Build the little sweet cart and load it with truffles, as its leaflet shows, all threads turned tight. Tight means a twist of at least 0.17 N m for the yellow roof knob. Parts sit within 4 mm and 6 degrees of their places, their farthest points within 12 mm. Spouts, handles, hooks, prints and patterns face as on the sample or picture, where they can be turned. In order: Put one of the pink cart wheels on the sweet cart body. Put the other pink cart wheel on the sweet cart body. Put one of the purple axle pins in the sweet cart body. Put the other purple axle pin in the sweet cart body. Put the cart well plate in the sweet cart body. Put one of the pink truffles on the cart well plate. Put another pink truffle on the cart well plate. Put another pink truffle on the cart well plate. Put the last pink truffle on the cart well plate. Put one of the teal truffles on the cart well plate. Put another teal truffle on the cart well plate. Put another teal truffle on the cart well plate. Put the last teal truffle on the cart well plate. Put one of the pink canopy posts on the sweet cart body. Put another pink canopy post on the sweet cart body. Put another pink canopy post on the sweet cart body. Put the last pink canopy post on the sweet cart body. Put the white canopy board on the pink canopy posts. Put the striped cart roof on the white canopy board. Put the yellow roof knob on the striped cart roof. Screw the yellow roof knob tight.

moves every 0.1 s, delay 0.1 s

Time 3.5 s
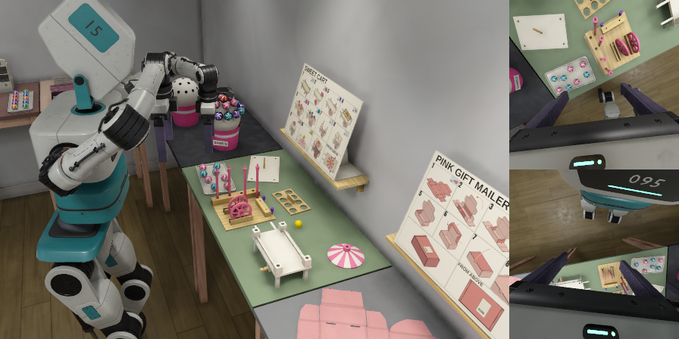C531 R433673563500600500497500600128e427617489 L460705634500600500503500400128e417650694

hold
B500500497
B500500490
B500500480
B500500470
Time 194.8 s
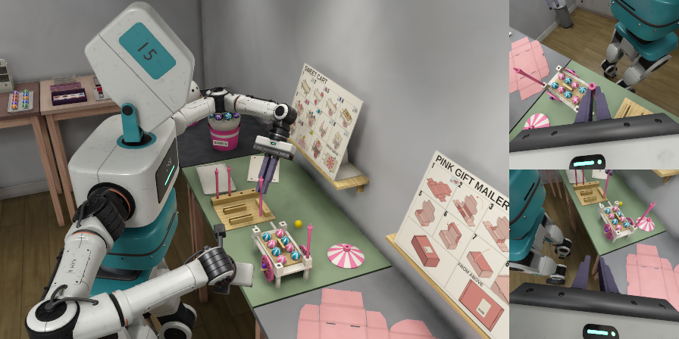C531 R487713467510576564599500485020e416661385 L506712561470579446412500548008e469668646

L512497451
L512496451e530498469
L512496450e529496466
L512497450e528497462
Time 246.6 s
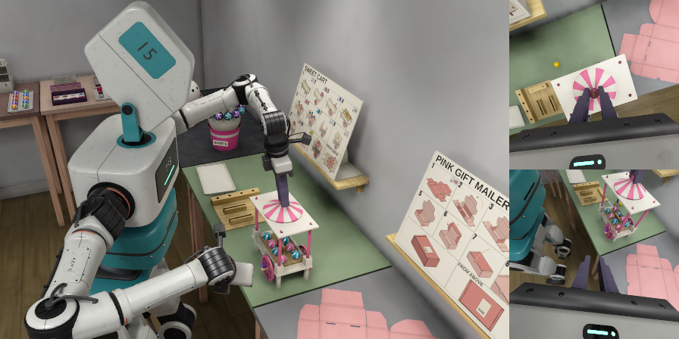C531 R487713467510576564599500485020e416660385 L523702536515599503520500402022e494641607

R510499520501492500500
R517499532502487500500 L500501500
R522499541502484500500
R524499547503483500495
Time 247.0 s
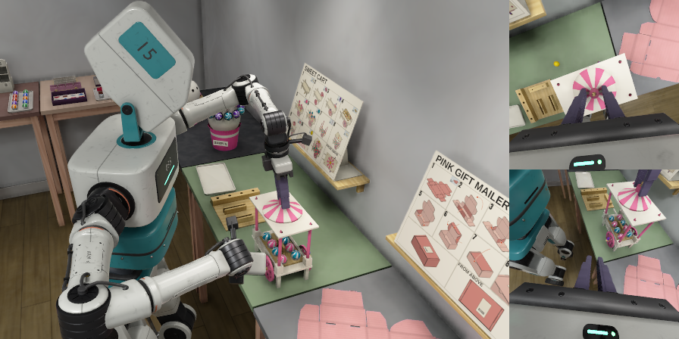C531 R492712477499575566600501500014e429655387 L523703536514599503520500402038e495641606

R525499548503482499500e564489533 L501497500
R524500547503482500497e560496538 L500486500
R523500544503483500500e554503541 L502477501500500500506
R518501534503487500500e539504535 L513486508500499500500
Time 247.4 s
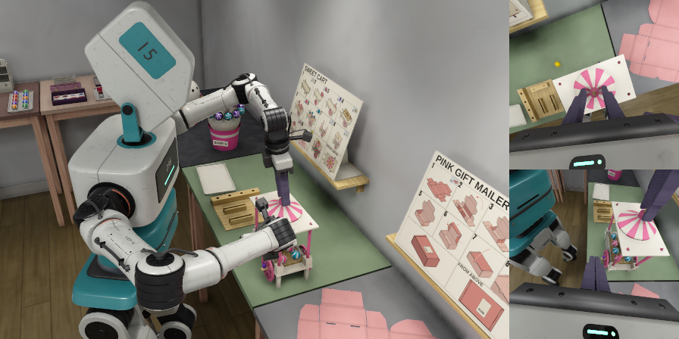C531 R503712498480572566596501528000e458650402 L523698536514599503520500402038e494640606

R512501523502492500500 L524502516499499502500
R506501512501496500500 L531515522499499502500
L534524525499498502500
L532528527500498502500e501515509
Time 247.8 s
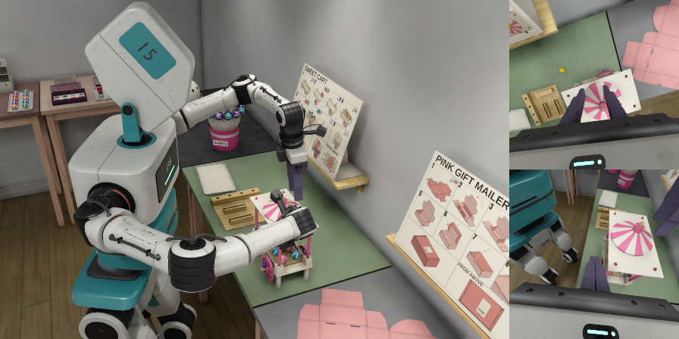C531 R508713507472571565592501539000e471651414 L534701543511599502521500402044e494642609

R500500499 L528529529500499502500e500514510
L524531531499499502500e499516512
L519533533499498502500
L513533535500498502500
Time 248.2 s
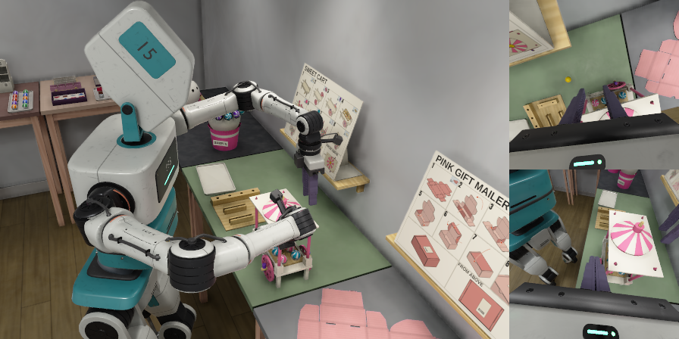C531 R508713507472571565592500539000e471651414 L546714557507600501524500403044e494649613

L506533536500498502500
L498533536499498502500
L491533536499498502500
L486534534500499502500
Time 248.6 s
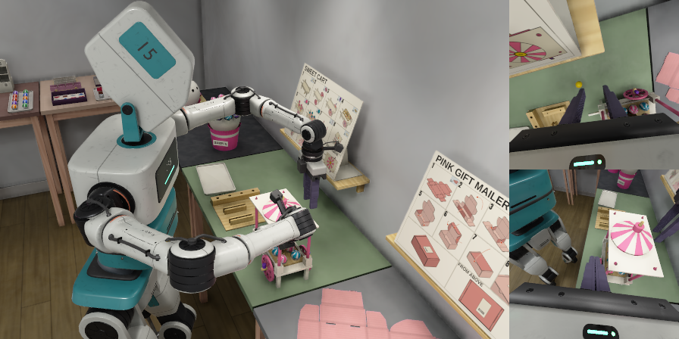C531 R508713507472571565592500539000e471651413 L547729573503600500527499404044e491657622

L485536530500499502500e485511521
L488540521
L492541512500499501500
L496534506
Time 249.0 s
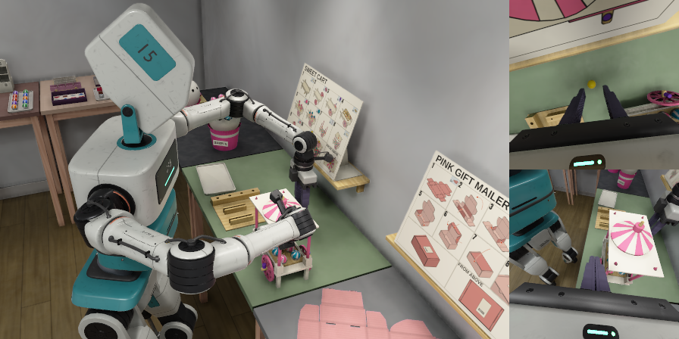C531 R508712507473571565592500539000e471652413 L541746584501600500528500404044e485663631

L499524502
L500512500
hold
hold
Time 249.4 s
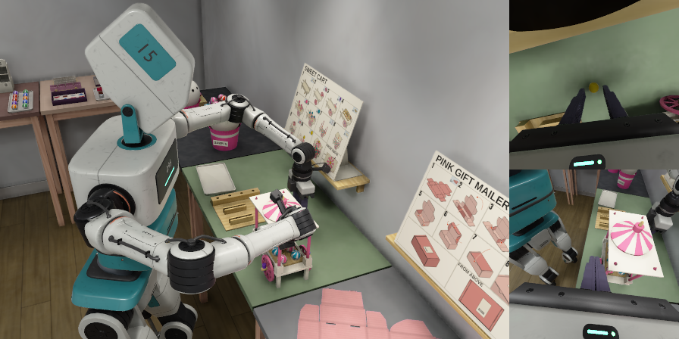C531 R508712507472571565592500539000e471652413 L541755585500600500528500404044e485668631

hold
hold
hold
L501499500
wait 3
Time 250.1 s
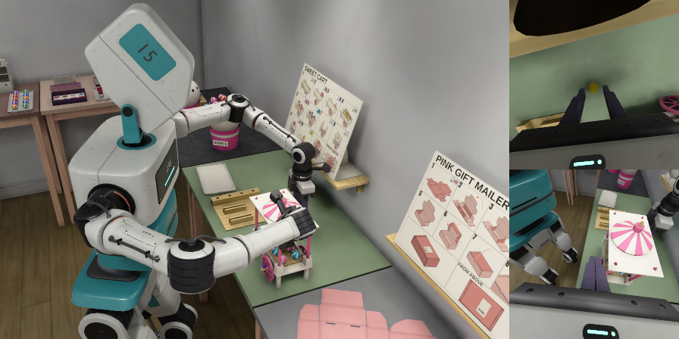C531 R508713507472571565592500539000e471652413 L541755585500600500528500404044e485668631

L499509500
L499518501
L500520501
L500517500
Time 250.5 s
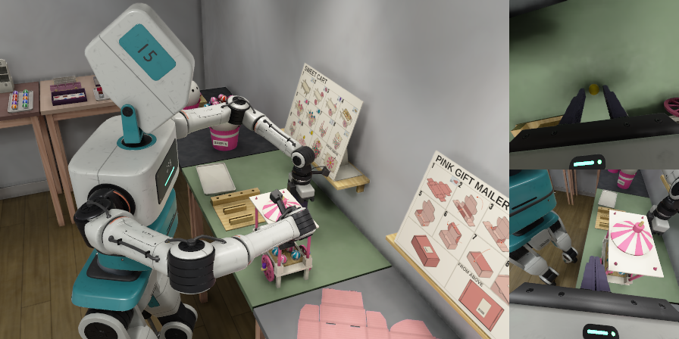C531 R508713507472571565592500539000e471652413 L541760585500600500528500404044e485670631

L500510500
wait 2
L500499500500500500460
L500499500500500500460
L500500500500500500460
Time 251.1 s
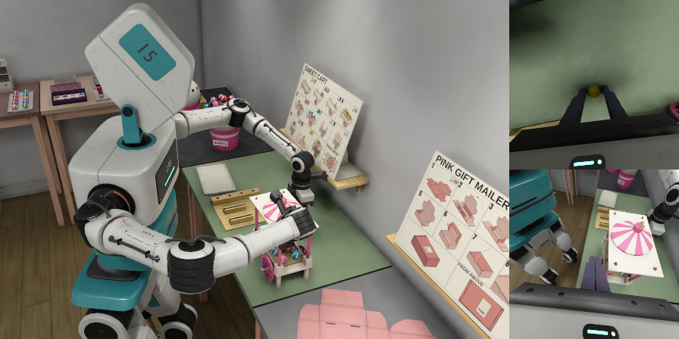C531 R508713507472571565592500539000e471652413 L541763585500600500528500404044e485672630

hold
L500500500500500500467
hold
L500499500
L500495500
